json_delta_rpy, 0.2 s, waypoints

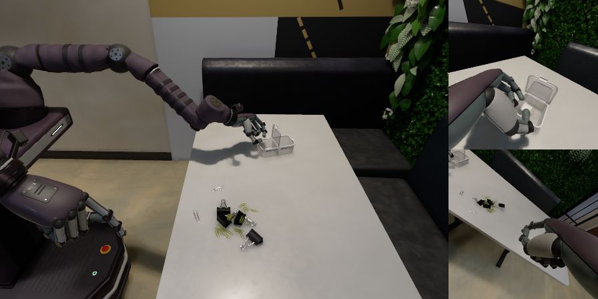R 540 -400 216, 0 0 -100, 100 0 0, 0, tips 35 89 106, 29 118 141, 6 32 67, -9 29 61, -21 30 56. L 934 183 54, 63 -29 -72, -44 -90 -3, 8, tips 16 -24 122, 16 -60 123, 7 -35 80, -9 -32 70, -22 -32 63. Camera 827 -711 634, -4 82 -57, 100 4 -1

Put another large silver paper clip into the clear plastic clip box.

{"right": {"position": {"x": -0.3, "y": -0.1, "z": 0.1}, "thumb": {"thumb_x": 0.0, "thumb_y": 0.4, "thumb_z": -0.4}, "middle": {"middle_x": 0.1, "middle_y": -0.2, "middle_z": 0.2}, "ring": {"ring_x": 0.0, "ring_y": 0.0, "ring_z": -0.1}, "little": {"little_x": -0.2, "little_y": 0.0, "little_z": 0.8}}, "left": {"position": {"x": -28.1, "y": -26.0, "z": 24.7}, "rotation": {"roll": 0.8, "pitch": 0.9, "yaw": -1.5}, "thumb": {"thumb_x": 0.0, "thumb_y": 0.1, "thumb_z": 0.0}, "index": {"index_x": 0.0, "index_y": 0.2, "index_z": -0.1}, "middle": {"middle_x": 0.0, "middle_y": -0.1, "middle_z": 0.2}, "ring": {"ring_x": 0.0, "ring_y": 0.0, "ring_z": -0.4}, "little": {"little_x": 0.0, "little_y": 0.0, "little_z": -0.6}}}
